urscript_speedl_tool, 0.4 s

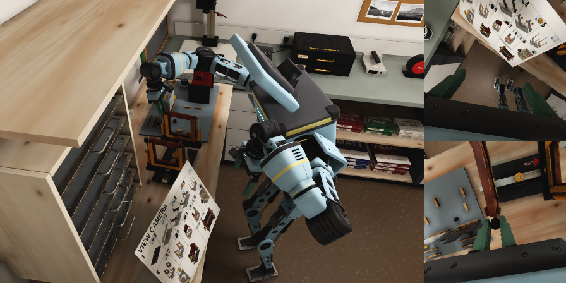R -208 918 1204, 17 99 -4, -25 0 -97, 18. L 126 822 708, -25 97 -5, -21 0 98, 110. Base. Camera 1175, 2 68 73, 100 -3 0

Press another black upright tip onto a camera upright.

speedl(in_tool([-0.004, 0.000, 0.028, 0.00, 0.00, 0.00]), a=5) # right
rq_move(255) # right
speedl(in_tool([0.000, 0.000, 0.000, 0.00, 0.00, 0.00]), a=5) # left
rq_move(0) # left
set_base([0.000, 0.000, 0.000])
